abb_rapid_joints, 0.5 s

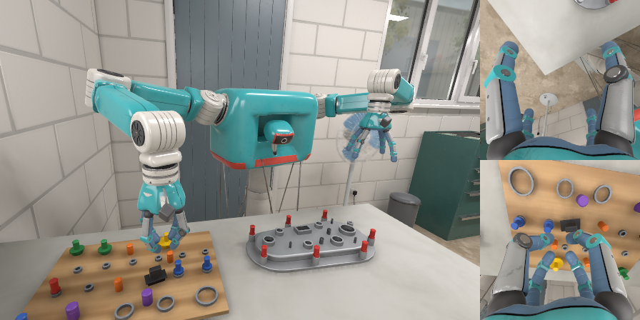R joints 58 93 -66 98 -82 78 -20, 410 -516 976, -1 0 -100, -79 -61 1, 27, tips 0 -20 123, 20 0 123, 0 20 123, -19 0 123. L joints 89 46 -63 106 -81 99 -11, 412 122 1092, 0 0 -100, 0 -100 0, 126, tips 0 73 123, 73 0 123, 0 -73 123, -73 0 123. Torso joints 479. Base. Camera 812 -593 1253, -83 49 -27, 50 86 4
T_ROB_R: MoveAbsJ [57.7,93.0,-65.8,97.5,-82.1,77.8,-19.6], vmax, fine, tool0;
T_ROB_R: g_MoveTo 26.6;
T_ROB_R: Set_thumb [0.0,-19.8,123.0];
T_ROB_R: Set_index [19.9,0.0,123.3];
T_ROB_R: Set_middle [0.0,20.1,123.3];
T_ROB_R: Set_ring [-19.3,0.0,122.6];
T_ROB_L: MoveAbsJ [89.1,45.9,-62.9,105.7,-80.5,98.8,-10.7], vmax, fine, tool0;
T_ROB_L: g_MoveTo 126.1;
T_ROB_L: Set_thumb [0.0,72.7,123.1];
T_ROB_L: Set_index [72.8,0.0,123.1];
T_ROB_L: Set_middle [0.0,-72.8,123.1];
T_ROB_L: Set_ring [-72.8,0.0,123.1];
Set_torso [479.3];
Set_base [0.0,0.0,0.0];

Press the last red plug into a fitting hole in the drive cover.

T_ROB_R: MoveAbsJ [50.6,99.3,-65.9,82.5,-75.4,74.5,-42.6], vmax, fine, tool0;
T_ROB_R: g_MoveTo 26.8;
T_ROB_R: Set_thumb [0.0,-20.0,122.9];
T_ROB_R: Set_index [19.7,0.0,123.5];
T_ROB_R: Set_middle [0.0,20.3,122.7];
T_ROB_R: Set_ring [-19.7,0.0,122.7];
